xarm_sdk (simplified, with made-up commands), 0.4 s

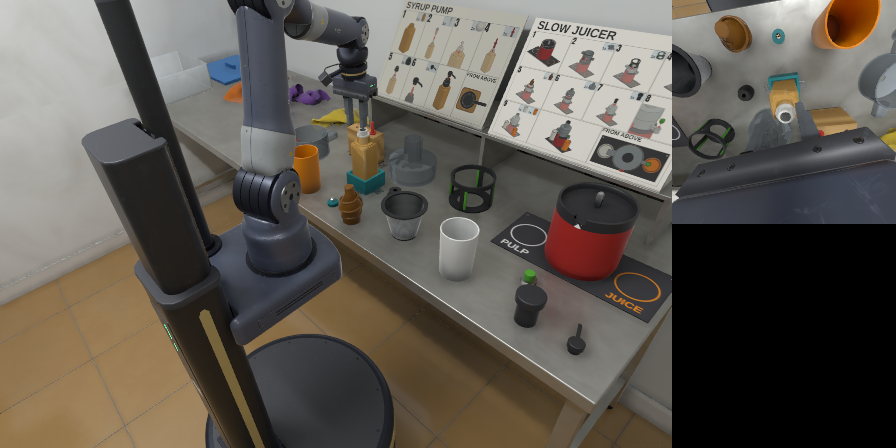R 430 126 214, -1 -1 -100, -15 99 -1, 34. Base. Camera -293 -681 727, 48 62 -62, 75 -66 -9
arm.set_servo_cartesian([430.1, 125.6, 214.4, -179.7, -0.4, -171.4])
arm.set_gripper_position(264)
base.move(0.0, 0.0, 0.0)

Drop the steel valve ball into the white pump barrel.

arm.set_servo_cartesian([356.7, 126.5, 215.2, -180.1, -0.6, -133.7])
base.move(0.1, -0.1, 0.0)
